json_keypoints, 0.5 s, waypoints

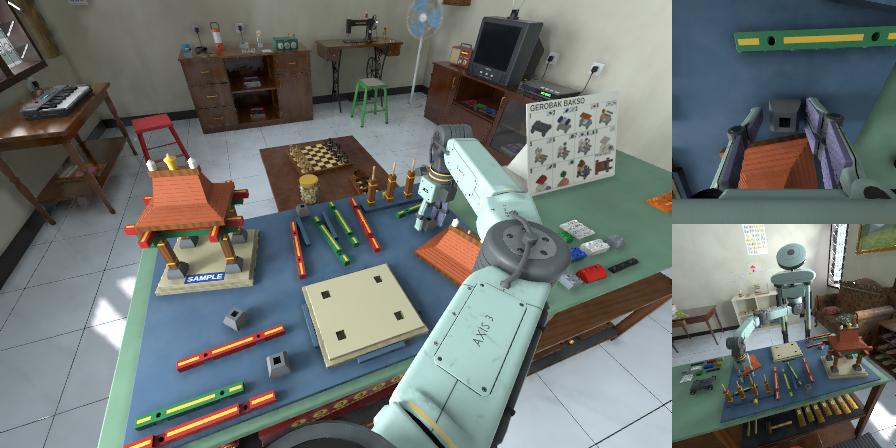R 834 -304 41, 0 0 -100, 40 -92 0, 54. Base. Camera 240 -5 567, 75 -4 -66, -6 -100 0
{"arm": {"points": [833.9, -303.4, 160.6, 819.4, -269.7, 40.5, 849.2, -337.7, 40.7]}, "base": [0.0, 0.0, 0.000]}

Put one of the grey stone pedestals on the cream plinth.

{"arm": {"points": [833.7, -303.0, 161.2, 827.2, -288.1, 41.0, 841.0, -319.5, 41.3]}, "base": [-0.2, -0.1, 0.000]}
